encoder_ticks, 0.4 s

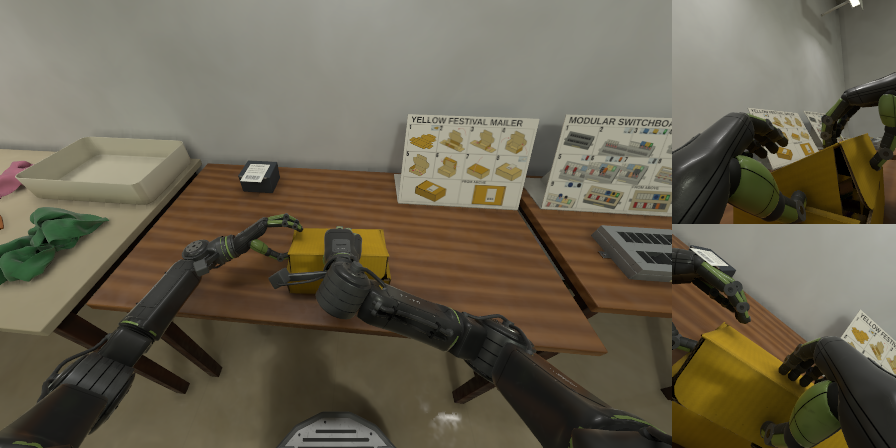R joints 40 13 -65 119 -12 -100 64, 457 4 122, 37 1 -93, 93 -2 37, 57, tips 15 11 124, 21 83 125, 4 84 127, -13 83 122, -28 85 109. L joints 28 32 -29 70 139 -62 -66, 509 113 109, -5 -91 -41, -56 36 -74, 58, tips 17 -17 122, 21 -89 126, 4 -89 126, -13 -90 122, -27 -91 109. Torso joints 395. Base. Head 0 45. Camera 99 1 587, 71 0 -71, 0 -100 0
2500,2195,1313,3407,1911,912,2776,57,15,11,124,21,83,125,4,84,127,-13,83,122,-28,85,109,2371,2408,1724,2845,3633,1348,1297,58,17,-17,122,21,-89,126,4,-89,126,-13,-90,122,-27,-91,109,395,0,0,2048,2048,2560

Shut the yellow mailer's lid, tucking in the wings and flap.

2516,2195,1304,3408,1905,906,2783,39,16,13,124,21,81,125,3,72,125,-13,82,122,-27,84,109,2368,2401,1723,2830,3629,1343,1281,80,3,5,120,21,-90,126,4,-89,125,-13,-91,122,-28,-93,109,394,0,0,2048,2047,2560
